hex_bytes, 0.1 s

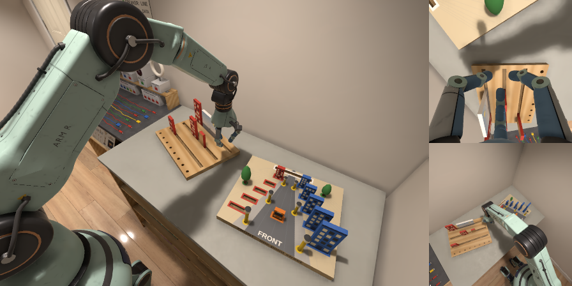R 24 518 589, 1 100 0, -100 1 -3, 34, tips 0 -25 146, 21 13 147, -21 12 147. Base. Camera 683, -2 67 74, 100 3 0

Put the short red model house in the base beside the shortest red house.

6CC8B281C7F78026D6C30800800800800800800800800800800800800
